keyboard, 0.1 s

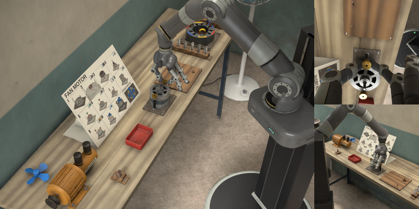R 32 1331 1619, 0 100 0, 92 0 -40, 21, tips 0 -23 175, 30 106 172, 0 22 178, -30 94 176. Base. Camera 1442, 0 68 73, 100 1 0

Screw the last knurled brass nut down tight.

> q2 z5 thumb 0 -1 0 middle 0 1 0
